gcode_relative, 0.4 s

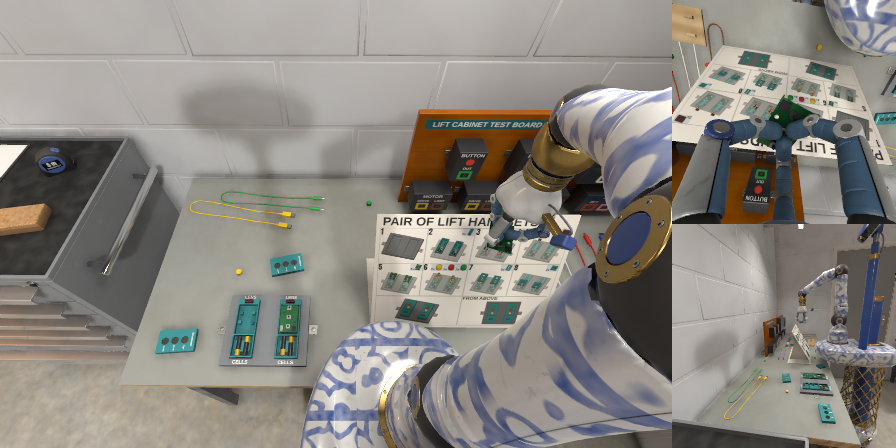R 333 -149 305, -1 -1 -100, 37 93 -1, 7, tips 0 -11 132, 10 6 133, -10 6 133. Base. Camera 12 151 794, 58 0 -82, 0 -100 0

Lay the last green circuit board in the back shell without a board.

G91 G1 X21.0 Y60.7 Z-0.1 A-0.2 B0.2 C3.2 S0.0
